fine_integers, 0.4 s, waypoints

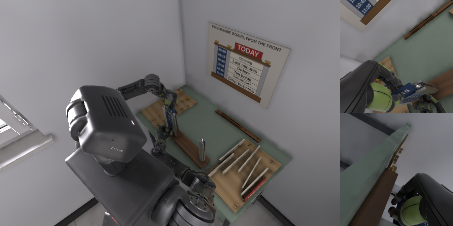R 432 214 58, 96 -14 -23, 14 99 0, 0, tips 15 37 124, 16 56 126, 6 44 74, -10 40 66, -22 39 60. L 441 205 243, -16 8 -98, -97 14 17, 2, tips 15 -38 124, 24 -54 126, 6 -55 125, -10 -42 56, -22 -42 51. Base. Camera -25 -291 939, 46 50 -73, 63 -76 -12
43152,21375,5806,1254,18015,-1004,0,1486,3685,12400,1633,5618,12590,627,4362,7447,-968,4017,6631,-2155,3922,5991,44145,20550,24297,19958,-23192,-2615,153,1465,-3828,12424,2375,-5423,12580,577,-5539,12458,-990,-4237,5583,-2189,-4205,5050,0,0,0

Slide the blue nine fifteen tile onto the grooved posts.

43141,21344,5828,1252,18011,-1007,58,1486,3789,12499,1618,5650,12575,652,4363,7472,-973,3948,6626,-2141,3928,5992,44335,20502,23977,19590,-23277,-2046,0,1610,-4942,12063,2289,-4735,12309,553,-5101,12242,-1002,-4262,5580,-2120,-4121,5091,-2,-2,-2
